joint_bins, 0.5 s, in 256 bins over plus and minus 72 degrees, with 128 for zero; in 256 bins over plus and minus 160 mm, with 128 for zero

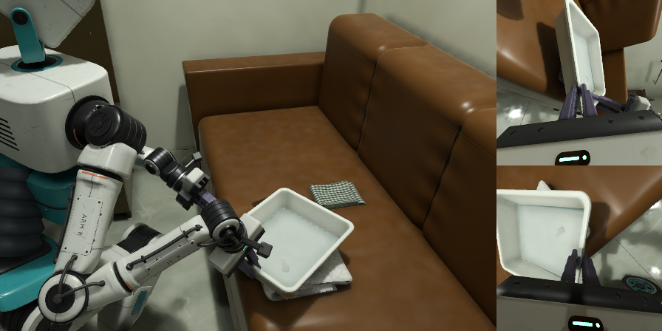R joints -49 10 68 136 61 -88 68, 161 -497 484, 39 -6 -92, -91 15 -40, 12. L joints 38 -15 -88 84 28 -37 95, 239 -387 514, 5 -89 -46, -8 -46 88, 12. Torso joints 11. Camera -375 -811 1236, 69 43 -58, 53 -85 1

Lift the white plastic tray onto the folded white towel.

128 128 128 128 128 128 128 0 128 128 128 128 128 127 128 79 128
